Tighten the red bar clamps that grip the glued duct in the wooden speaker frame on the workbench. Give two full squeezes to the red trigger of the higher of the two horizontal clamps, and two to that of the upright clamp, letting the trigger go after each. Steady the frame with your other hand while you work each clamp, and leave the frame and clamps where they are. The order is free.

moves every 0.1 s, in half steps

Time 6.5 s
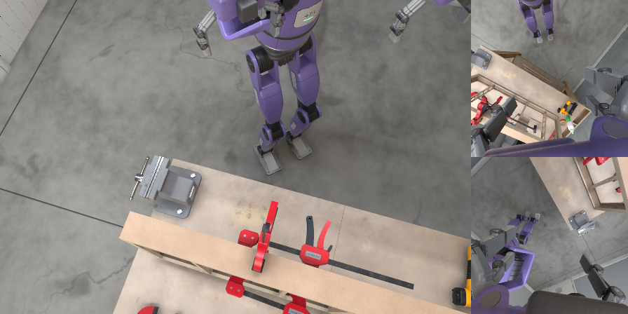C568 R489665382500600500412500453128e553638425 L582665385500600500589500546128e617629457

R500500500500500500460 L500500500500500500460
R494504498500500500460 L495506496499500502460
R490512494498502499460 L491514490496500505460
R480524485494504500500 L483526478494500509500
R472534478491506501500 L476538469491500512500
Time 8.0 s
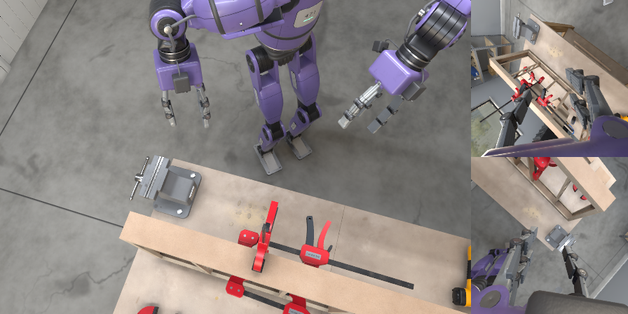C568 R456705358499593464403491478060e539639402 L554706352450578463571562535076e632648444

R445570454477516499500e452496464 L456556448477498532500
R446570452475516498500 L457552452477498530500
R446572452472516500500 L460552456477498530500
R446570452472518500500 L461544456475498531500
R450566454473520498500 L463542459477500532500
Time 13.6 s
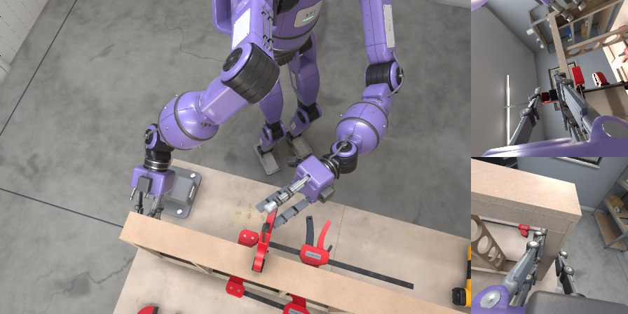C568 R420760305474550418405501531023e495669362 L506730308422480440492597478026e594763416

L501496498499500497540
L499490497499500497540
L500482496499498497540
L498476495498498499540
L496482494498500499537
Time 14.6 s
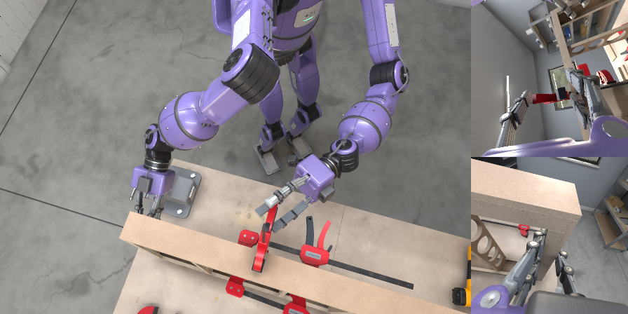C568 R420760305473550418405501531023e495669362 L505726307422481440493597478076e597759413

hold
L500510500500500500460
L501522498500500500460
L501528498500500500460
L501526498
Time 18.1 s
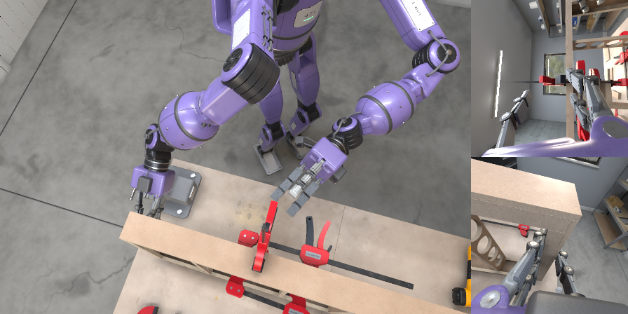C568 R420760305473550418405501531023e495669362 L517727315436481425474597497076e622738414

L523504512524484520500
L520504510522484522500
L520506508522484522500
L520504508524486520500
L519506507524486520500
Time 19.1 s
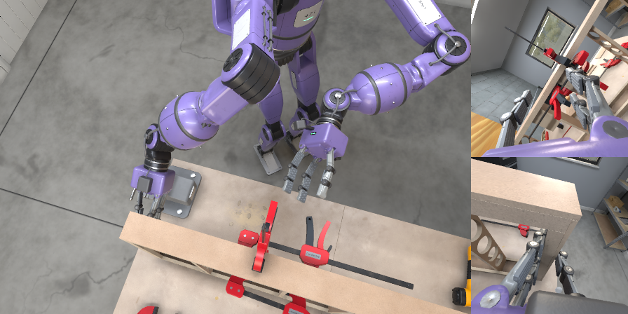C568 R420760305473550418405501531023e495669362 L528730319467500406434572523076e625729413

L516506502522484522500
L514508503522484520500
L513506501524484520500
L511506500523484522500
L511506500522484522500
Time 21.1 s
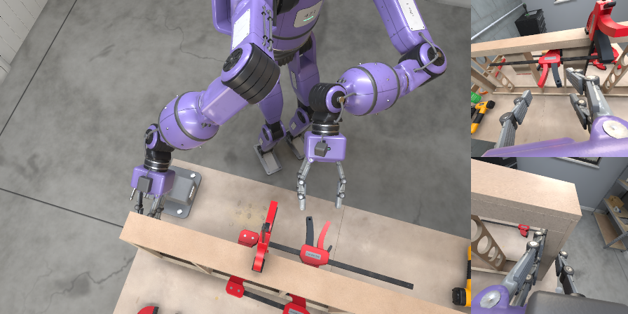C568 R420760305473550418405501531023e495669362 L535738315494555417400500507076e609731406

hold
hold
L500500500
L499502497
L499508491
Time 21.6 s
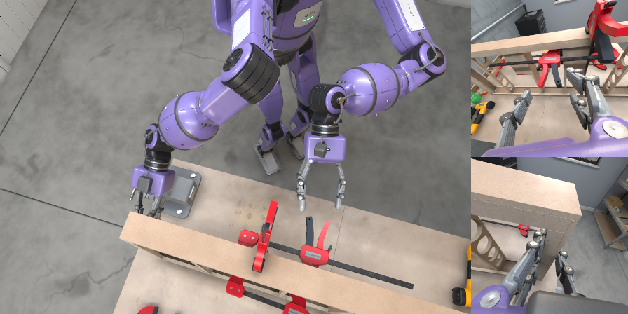C568 R420760305473550418405501531023e495669362 L535738315494555417400500507076e609731405

L499516482498500499500
L499526470497500501500
L499530461497500501500
L499528459497500501500
L498524462497500501500
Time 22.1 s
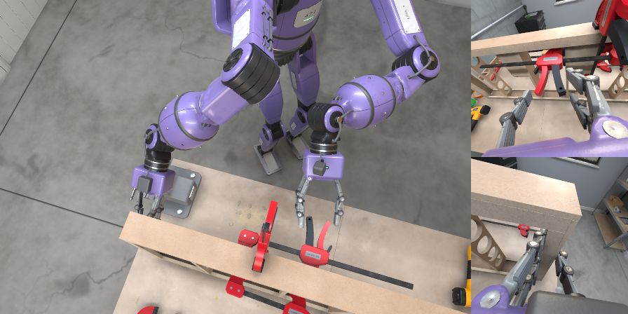C568 R420760305473550418405501531023e495669362 L535745305494554416400500507076e606733405

L499518471497500501500
L497512480497500501460
L490506492498500499460
L484502502498500499460
R504498501 L480498507
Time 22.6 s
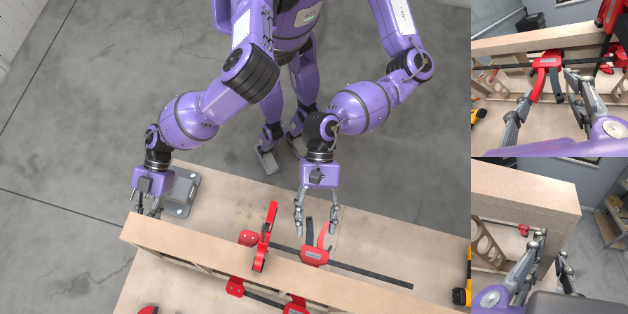C568 R420760305473550418405501531023e495669362 L533748302495552415400500506062e602734404

R506498500 L480498507500502500460
R508498501 L469498507501504503460
R510498502 L476498506499502502490
L479498504499502502490
L486498503499502502490
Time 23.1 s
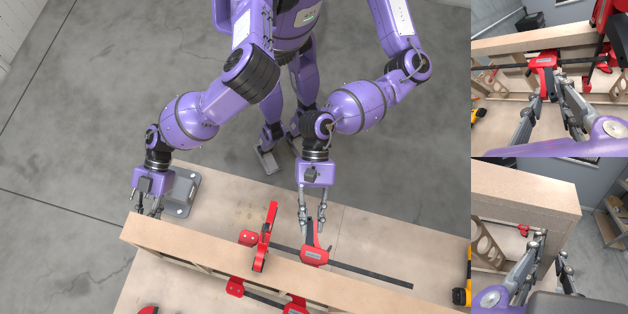C568 R420760305473550418405501532023e496669362 L530748303495553415400501507027e601734404

L490498503499502502490
L490498504499500502490
L492498503499500502479
R502498501500500500500 L499500502500500500500
hold
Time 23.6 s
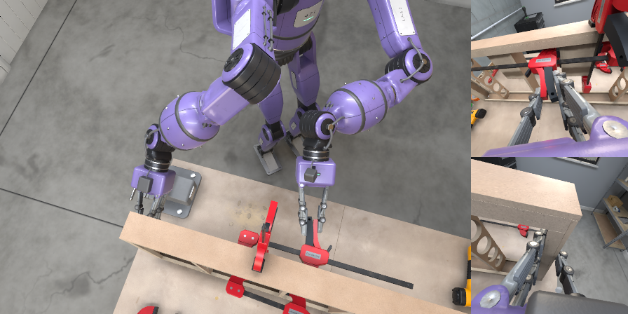C568 R420760305472550418405501532023e496669362 L530748303494552415400501508026e601734404

hold
hold
hold
R500498500499496502500 L502496501501496503540
R500498500499494502500 L504496501500496504540
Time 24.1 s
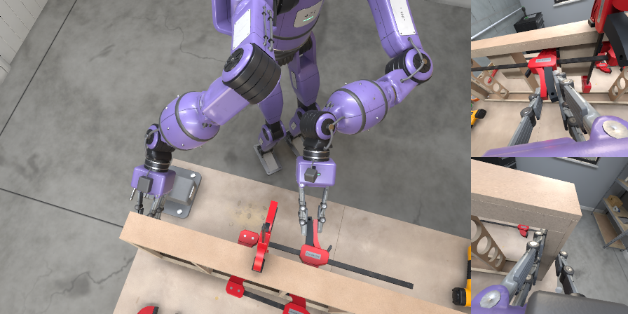C568 R420760305473550418405501532023e496669362 L530748303493553415400501508026e601734404

R498498499 L509496499500496504540
L517496496501494503540
L521496491499494502540
L516498491499496502536
L506500496
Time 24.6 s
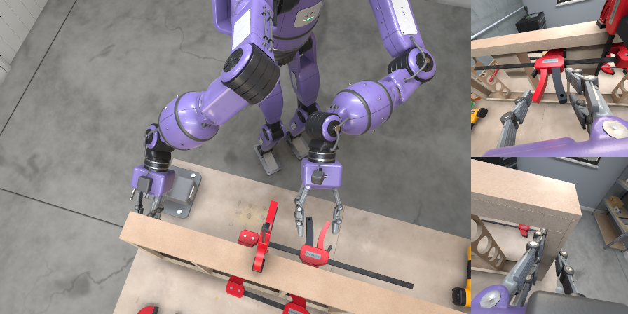C568 R420760305473550418405501531023e495669362 L534747302494553415400499506076e603734404

hold
L500502500
hold
hold
hold
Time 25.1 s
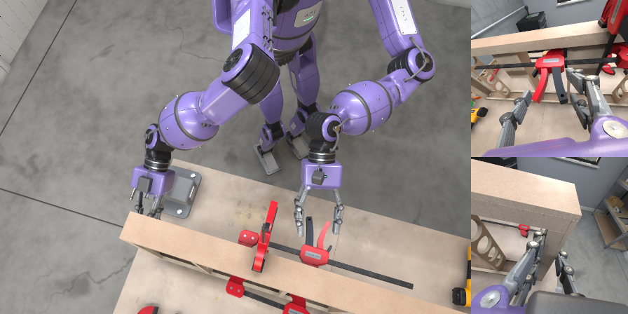C568 R420760305473550418405501531023e495669362 L534748302495553415400499506076e602734404

L488500502500502500460
L476500506498504499460
R505498498 L471500508498502499460
R513498499 L471500508
R516498498 L468500509
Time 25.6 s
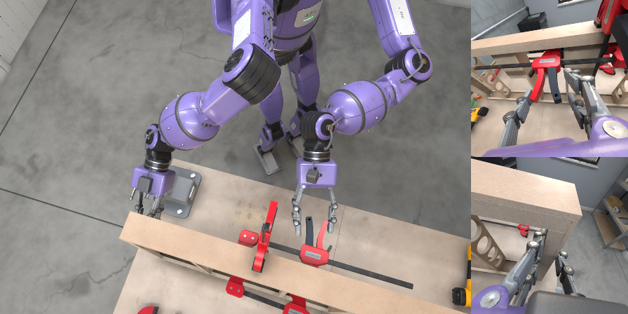C568 R420760305472550418405500532023e496669362 L532748303497552415400501504062e601734404

R519498497 L462500508501506503460
R520498499 L461500506501508503460
L464500503501508503473
L471500501
hold
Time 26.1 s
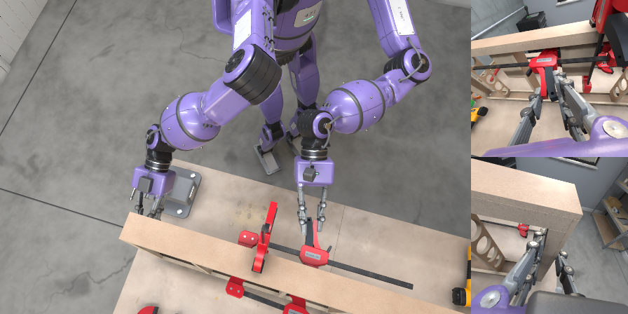C568 R420759305472549418405500532023e496669362 L530747303496553415400501505026e600733403

hold
hold
hold
R511498500 L487500501
R504498500 L496500500499504502540
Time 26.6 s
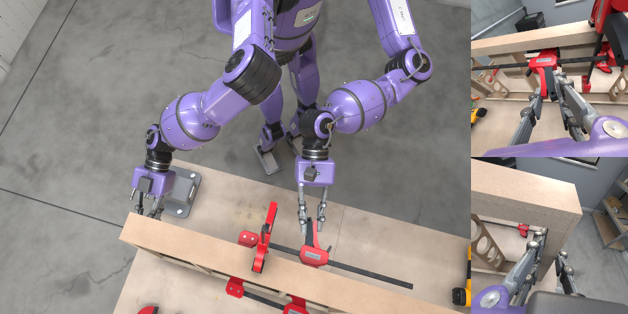C568 R420759305472549418405500532023e496669362 L530748304494553415400501507026e601733404

R502498501 L500500500499502502540
R500498500502494501500 L503498499501500503540
L503500497501500503540
R498498499 L509500495499500502530
L511500494
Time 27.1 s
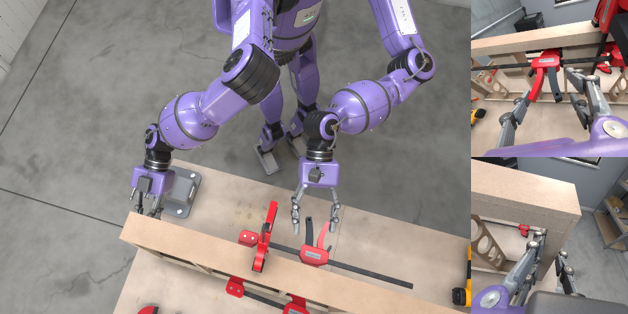C568 R420760305474550417405501531023e495669362 L532748303493552415400500508077e603734404

L512500492
L509500493
hold
hold
hold
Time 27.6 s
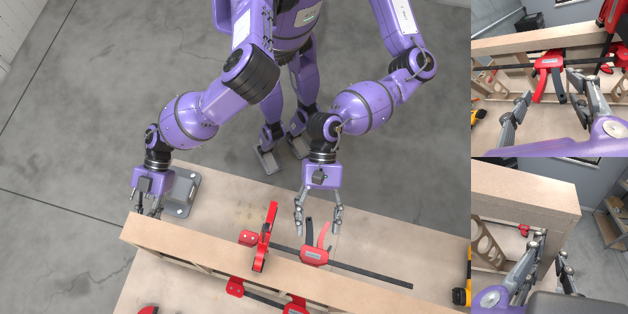C568 R420760305474550417405501531023e495669362 L534748302493552415400499508076e603734404

R500500500500500500500
hold
hold
hold
R500500500500498500540
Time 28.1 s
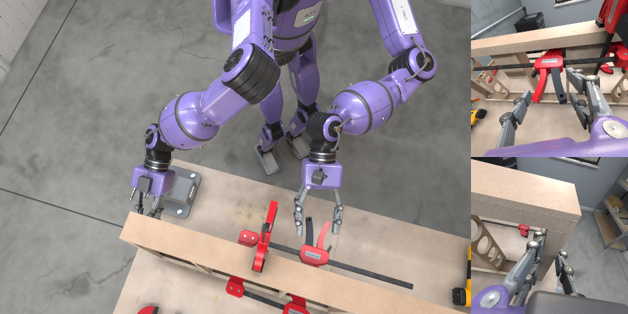C568 R420760305473550418405501531023e495669362 L534748302493552415400499508076e603734404

R500500500500498500540
R500500500500498500540
R499500502500500500539
hold
R500500500
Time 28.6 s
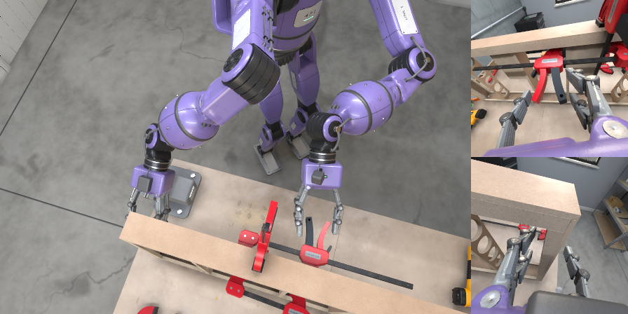C568 R420759305473550418405501531065e495669362 L534748302493552415400499508076e603734404

R501498503500498500500 L500498504
R502492512501496503500 L501492513
R505484526 L502482527
R514474540 L504472543
R517466554 L506466554
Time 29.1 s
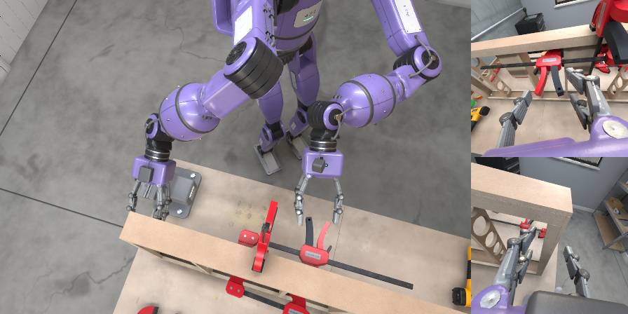C568 R422755312474550417404499529065e497666364 L534743309493552415400499508076e607733405

R518462561 L505462562
R518464561 L505462562
R517468554 L504464555
R514472545 L503470546
R511476537 L501476539
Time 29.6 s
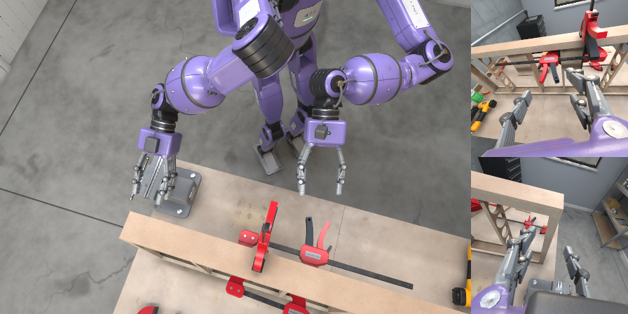C568 R426746328474550417404499530065e502657369 L535734324493552415400499508076e613730407

R507484526 L501482529
R504492512 L501490513
hold
hold
hold
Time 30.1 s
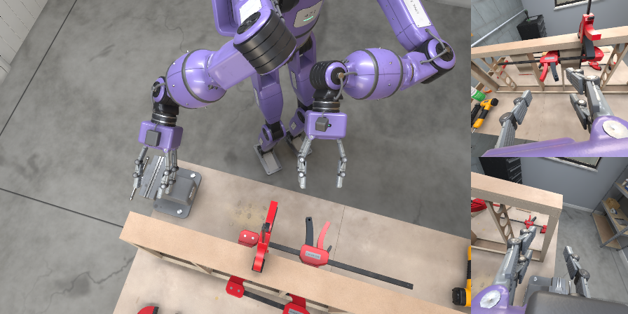C568 R427744330474550417404499529065e503655371 L536732327493552415400499508076e614729407

hold
hold
hold
hold
hold
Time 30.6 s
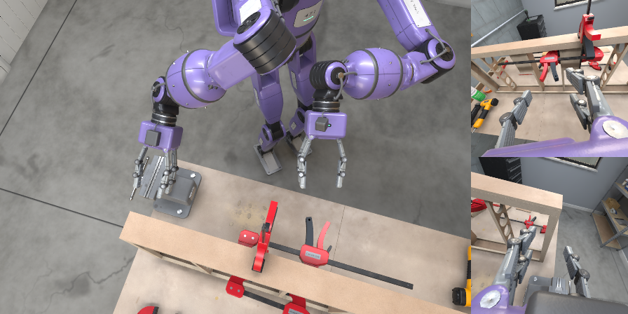C568 R427744330474550417404499529065e503655371 L536732327493552415400499508076e614729407

hold
hold
hold
hold
hold
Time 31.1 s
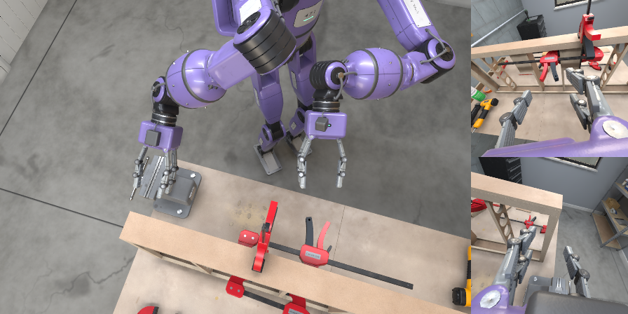C568 R427744330474550417404499529065e503655371 L536732327493552415400499508076e614729407

done
